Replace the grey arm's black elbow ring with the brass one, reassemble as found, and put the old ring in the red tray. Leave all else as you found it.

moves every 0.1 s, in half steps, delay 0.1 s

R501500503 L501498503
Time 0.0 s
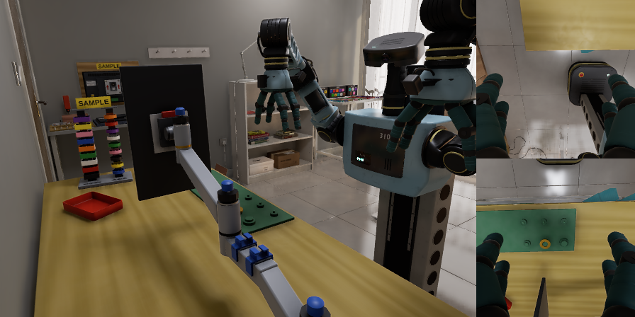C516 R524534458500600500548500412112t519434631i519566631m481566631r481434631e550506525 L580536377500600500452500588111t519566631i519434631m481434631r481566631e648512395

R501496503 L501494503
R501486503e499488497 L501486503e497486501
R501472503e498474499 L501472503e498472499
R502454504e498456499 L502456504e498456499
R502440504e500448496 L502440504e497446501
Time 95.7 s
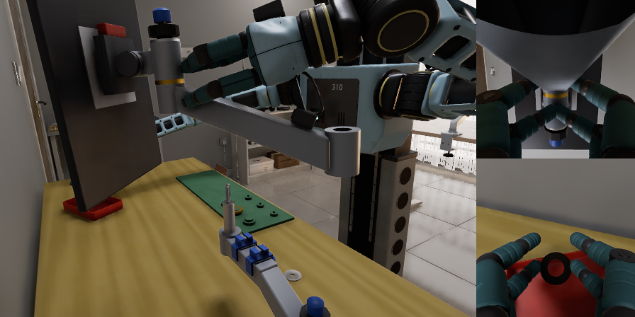C516 R382579466441553439428500569031t519476631i519523631m481524631r481475631e479534541 L487503346407528522477499403025t520520629i519479631m481495624r481505624e606509364

hold
Rm500487496
R507500504
R507508507500498500500r500514496
R509522508500496500500
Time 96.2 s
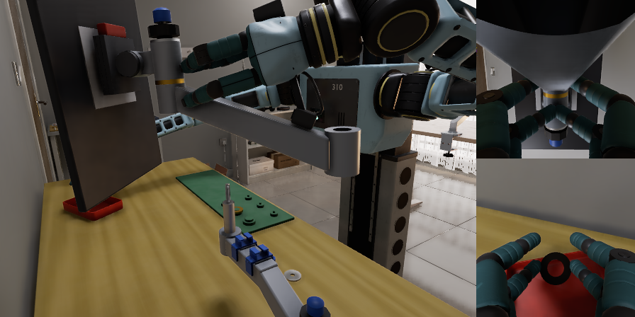C516 R382579467441553439428500569031t519476631i519523631m481524631r481475631e479534541 L487503346407528522477499403025t520520629i519479631m481495624r481505624e606509364

R511538509500494500500
R509550508
R507552507
R506546506
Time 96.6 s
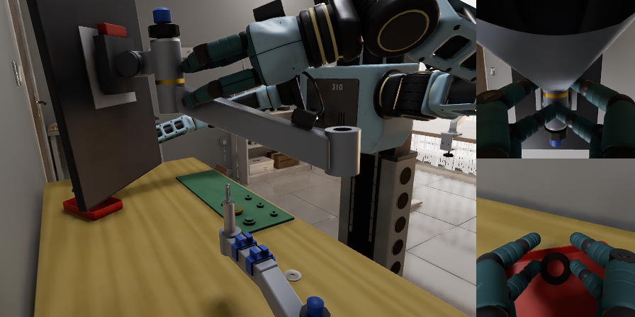C516 R382585467443553437426500567031t519476631i519523631m481524631r481475631e480538539 L487503346407528522477499403025t520520629i519479631m481495624r481505624e606509364

R506532506
R507520504t500492500i500509500m500495497r500506497
Rm500497497r500505497
Rm500498498r500503497
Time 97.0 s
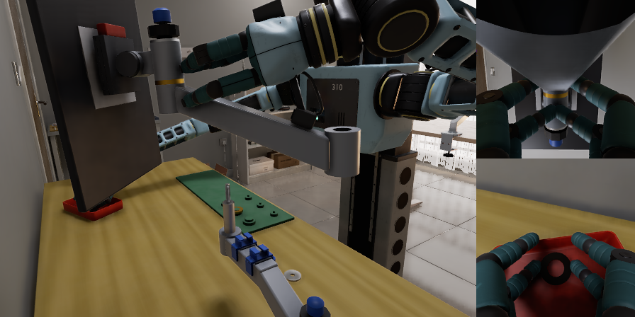C516 R383591467443553437426500567039t519472631i519527631m481525631r481475631e481542536 L487503346407528522477499403025t520520629i519479631m481495624r481505624e606509364

Ri500503500m500499499r500502498
Rm500500499r500500499
Rr500499500
Rm500501500r500498501
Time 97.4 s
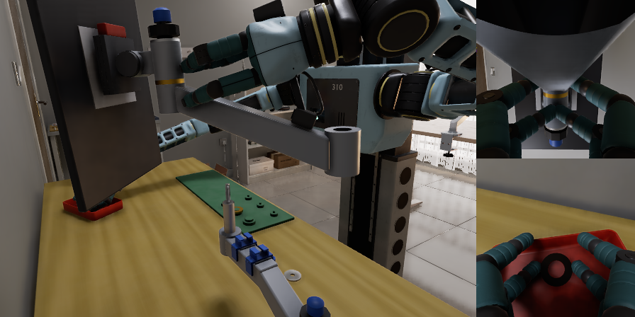C516 R383592467443553437426500567047t519468631i519532631m481527629r481474629e481542536 L487503346407528522477499403025t520520629i519479631m481495624r481505624e606509364

Rm500502501r500497501
Rm500504501r500496501
Rm500504501r500496501
Rm500504501r500496501
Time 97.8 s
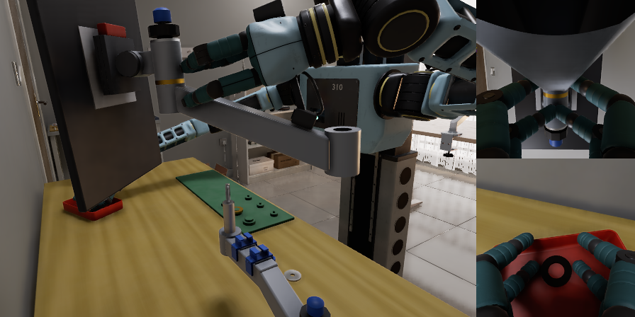C516 R383592467443553437426500567047t519468631i519532631m481529630r481471630e481542536 L487503346407528522477499403025t520520629i519479631m481495624r481505624e606509364

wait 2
R506488506
R506480506
R506462506e493476512
R507448507499498502500
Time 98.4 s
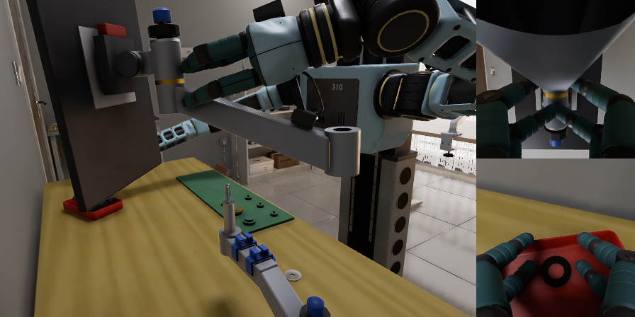C516 R383591467443553437426500567047t519468631i519532631m481532631r481468631e481541536 L487503346407528522477499403025t520520629i519479631m481495624r481505624e606509364

R515440514500494500500
R526440523501488498500t500499500i500501500m500501500r500499500
R545448538502480497500
R563458549505472496500t500499500
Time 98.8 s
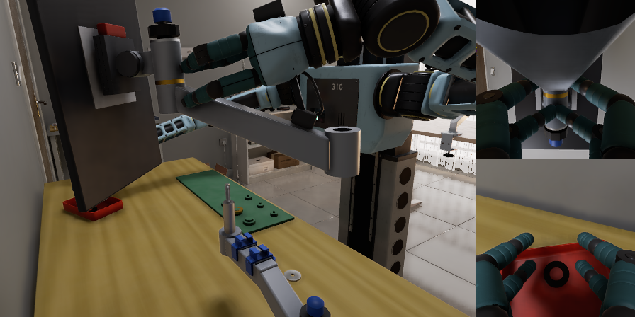C516 R384583468445553436424500565048t519468631i519532631m481532631r481468631e480536542 L487503346407528522477499403025t520520629i519479631m481495624r481505624e606509364

R586474554508466495500
R604484552508464495500
R622490539508464495500e531482593
R637494527508466495500
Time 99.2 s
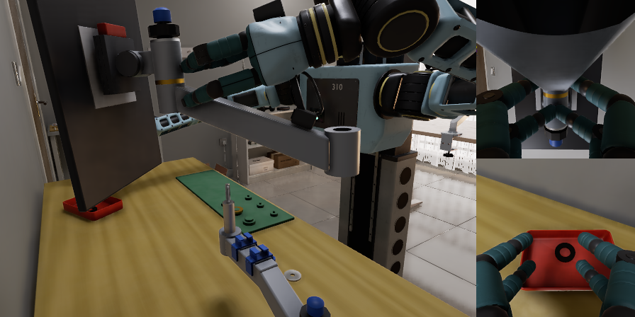C516 R395578475456557430415499553049t519467631i519532631m481533631r481467631e482534557 L487503346407528522477499403025t520520629i519479631m481495624r481505624e606509364

R645496514505470496500
R652498506505472496500
R654498500505474496500
R654498496505474496500
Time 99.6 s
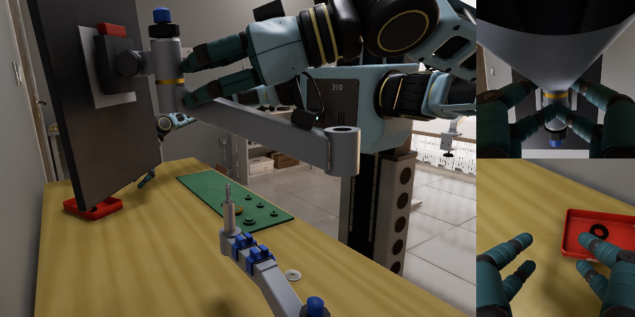C516 R416578478468560426408499539049t519467631i519532631m481533631r481467631e488530571 L487503346407528522477499403025t520520629i519479631m481495624r481505624e606509364

R650500488505476496500
R646502479505478496500
R639504467504478498500
R635504458504480498500
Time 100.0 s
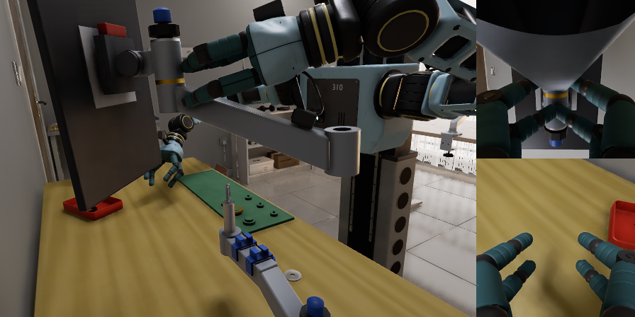C516 R439578476478563425404499527049t519467631i519532631m481533631r481467631e494527579 L487503346407528522477499403025t520520629i519479631m481495624r481505624e606509364

R631506450503480499500
R627508445503482499500e486506481
R625508444503482499500
R625508444503482499500
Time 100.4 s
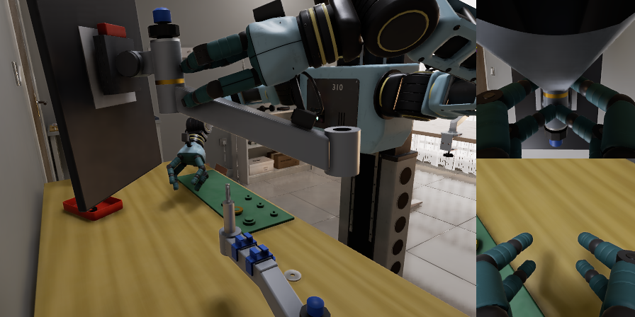C516 R460580468486565425402499517049t519467631i519532631m481533631r481467631e494527580 L487503346407528522477499403025t520520629i519479631m481495624r481505624e606509364

R625508444506482499500
R622508445506484499500
R613506448503484499500
R602504455503486499500
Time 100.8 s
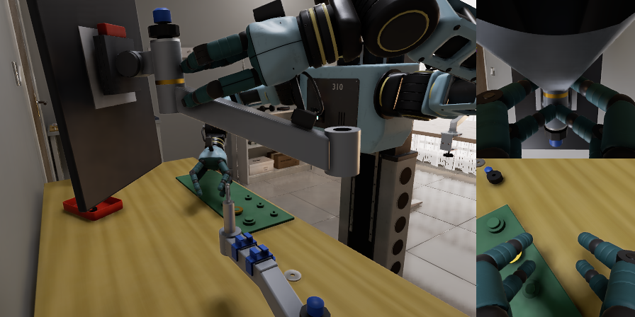C516 R479582459494567426400500508049t519467631i519532631m481533631r481467631e491530575 L487503346407528522477499403025t520520629i519479631m481495624r481505624e606509364

R580504467
R559502478500492500500
R535500489
hold
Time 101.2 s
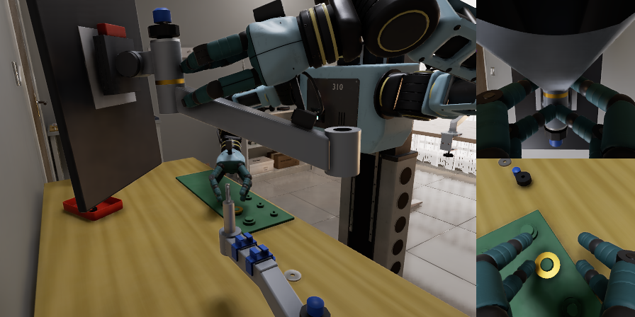C516 R492583452498568427400500502049t519467631i519532631m481533631r481467631e488535569 L487503346407528522477499403025t520520629i519479631m481495624r481505624e606509364

hold
hold
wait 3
R501500506500500500500
R500502504
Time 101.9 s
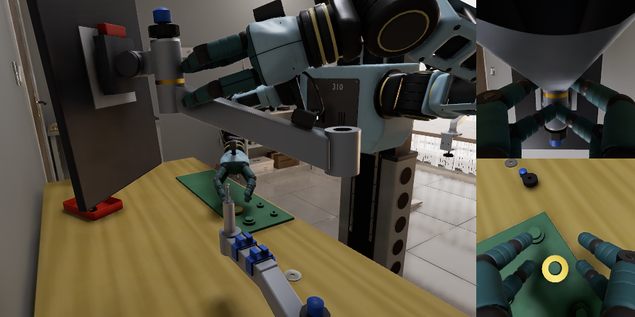C516 R494583451499568426400500501049t519467631i519532631m481533631r481467631e487535568 L487503346407528522477499403025t520520629i519479631m481495624r481505624e606509364

hold
hold
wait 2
R502502504
R502506504
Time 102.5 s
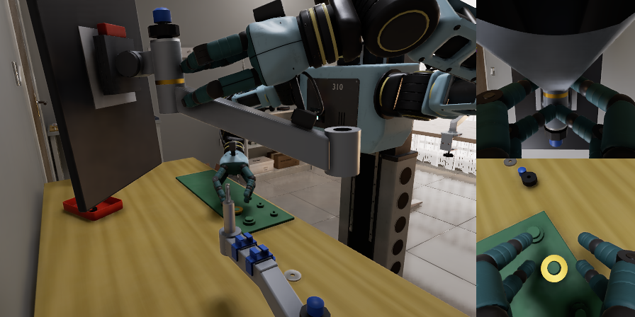C516 R494583451499568427400500501049t519467631i519532631m481533631r481467631e487535567 L487503346407528522477499403025t520520629i519479631m481495624r481505624e606509364

R505514503e497502493
R505520503500502500500
R505524503
R504526505
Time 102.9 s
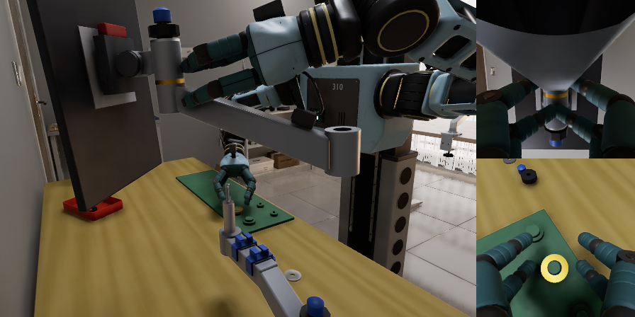C516 R494585451499568427400500501049t519467631i519532631m481533631r481467631e487536567 L487503346407528522477499403025t520520629i519479631m481495624r481505624e606509364

R504524505
R504518505
R502510504
hold
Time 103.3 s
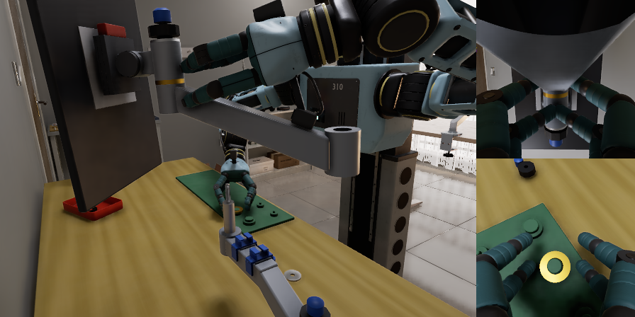C516 R494589451499568427400500502049t519467631i519532631m481533631r481467631e488537567 L487503346407528522477499403025t520520629i519479631m481495624r481505624e606509364

hold
Rt500505500i500495500m500495500r500505500
hold
Rt500505500m500495500r500505500
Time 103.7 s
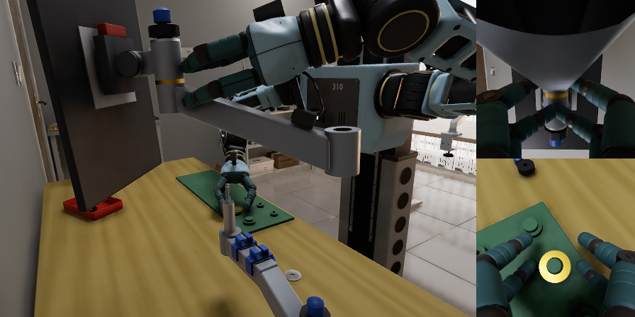C516 R494590451499568427400500502047t519468631i519532631m481532631r481468631e488538566 L487503346407528522477499403025t520520629i519479631m481495624r481505624e606509364

Rt500505500i500495500m500495500r500505500
Rt500501500i500498500m500498500r500502500
Rt500505499i500492499m500492499r500508499
Rt500508498i500487497m500487497r500514497
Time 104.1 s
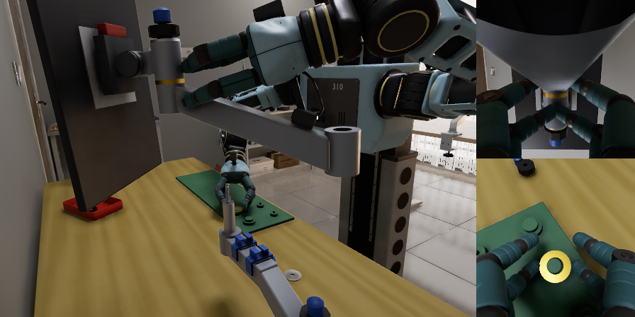C516 R494590451499568427400500502036t519474631i519526631m481526631r481473631e488538566 L487503346407528522477499403025t520520629i519479631m481495624r481505624e606509364

Rt500510497i500484495m500484495r500517495
Rt500498501i500503501m500499500r500501500
Rr500501500
Rr500502500
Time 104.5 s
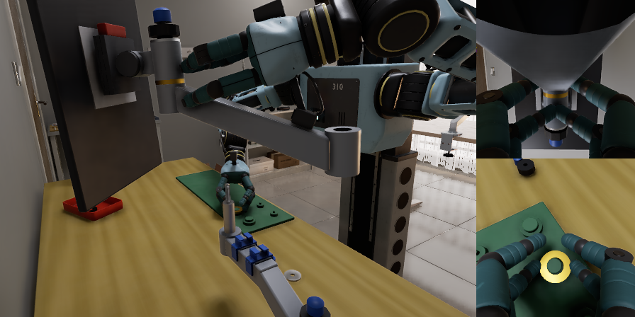C516 R494590451499568427400500502017t519482629i519514628m481524631r481475631e488538566 L487503346407528522477499403025t520520629i519479631m481495624r481505624e606509364

Rm500499500
hold
Rr500504499
Rm500498500
Rr500505499
hold
Rm500497500r500505499
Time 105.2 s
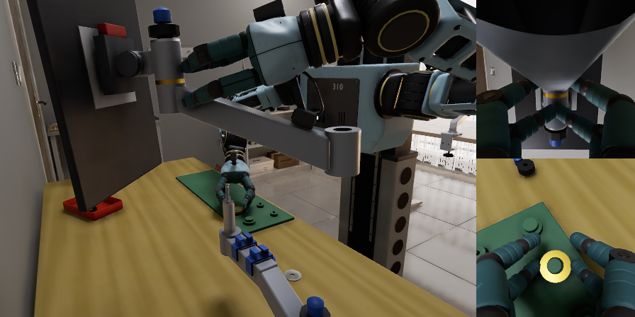C516 R494590451499568427400500502031t519476631i519523631m481525631r481474631e488538566 L487503346407528522477499403025t520520629i519479631m481495624r481505624e606509364

R502494504
R502488504m500497499r500506499
R502476504
R502466504m500496499
R502460504r500506499
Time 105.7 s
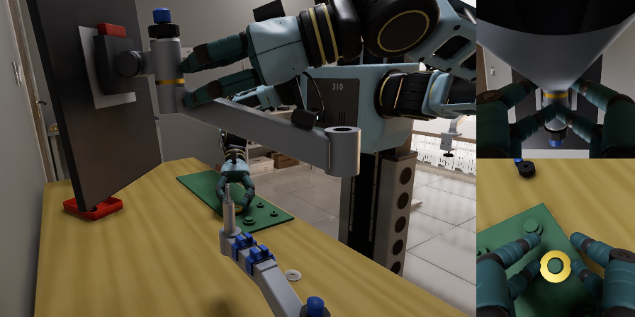C516 R494589451499568427400500502031t519476631i519523631m481525631r481475631e488537567 L487503346407528522477499403025t520520629i519479631m481495624r481505624e606509364

R504462505r500506499
R504472505m500495499
hold
hold
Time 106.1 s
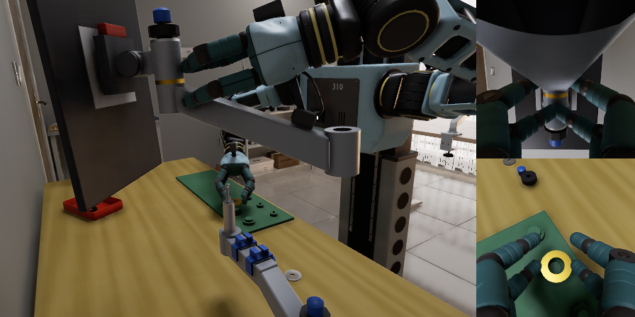C516 R494583451499568427400500502031t519476631i519523631m481526632r481475631e487535567 L487503346407528522477499403025t520520629i519479631m481495624r481505624e606509364

Rm500494498
hold
Rm500493498r500506498
hold
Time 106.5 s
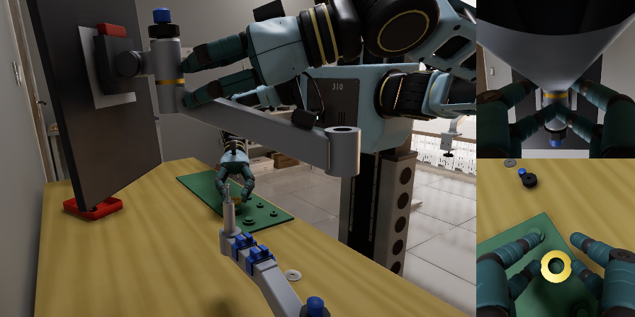C516 R494583451499568427400500502031t519476631i519523631m481525631r481475631e487535567 L487503346407528522477499403025t520520629i519479631m481495624r481505624e606509364

R505494496
R507486485
R512474463500498500500m500493499r500507499
R517462440500496500500e469502433
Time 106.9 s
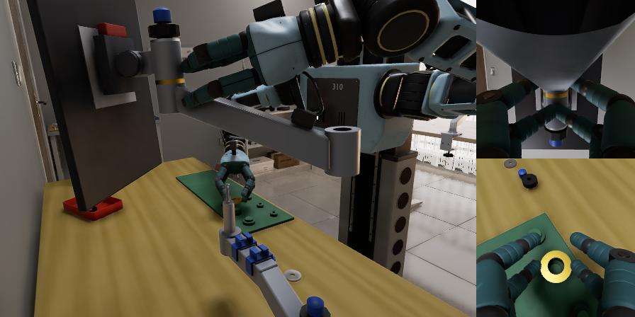C516 R495582450499568427400500502031t519476631i519523631m481525631r481475631e487535566 L487503346407528522477499403025t520520629i519479631m481495624r481505624e606509364

R522448417m500492499e463500401
R526436396499494502500r500507498e462496381
R529428383m500492498e467492365
R530424377497494501500e475484359
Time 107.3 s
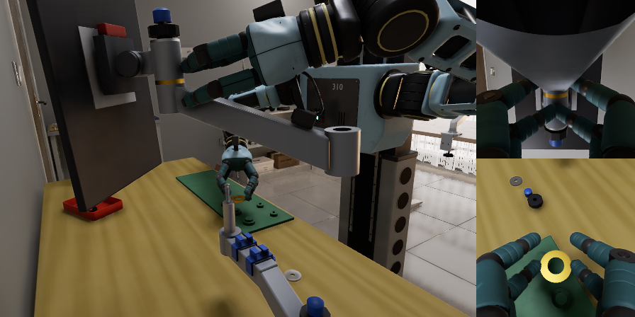C516 R497576438500569427400500500031t519476631i519523631m481525631r481475631e482536553 L487503346407528522477499403025t520520629i519479631m481495624r481505624e606509364

R530420377m500492498r500508498
R527418378497494501500m500492498
R519414380497494501500
R511410382499494502500
